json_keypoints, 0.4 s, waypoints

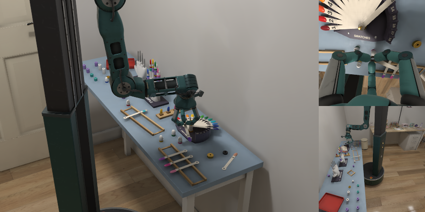R 334 168 864, 1 0 -100, 27 -96 1, 11, tips 0 -12 136, 13 8 137, -13 7 137. Base. Camera 444 -1397 1870, -12 85 -50, 99 14 -1
{"arm": {"points": [332.8, 168.7, 983.6, 329.2, 183.3, 863.6, 337.8, 153.2, 863.7], "thumb": [0.0, -12.2, 136.0], "index": [13.0, 7.5, 136.6], "middle": [-12.7, 7.3, 136.7]}, "base": [0.0, 0.0, 0.000]}

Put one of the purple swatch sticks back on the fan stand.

{"arm": {"points": [353.9, 219.3, 981.9, 342.0, 226.4, 861.9, 366.8, 213.0, 862.0], "thumb": [0.0, -12.6, 135.1], "index": [11.1, 6.6, 135.0], "middle": [-10.5, 6.2, 135.3]}, "base": [-0.3, 0.0, 0.000]}
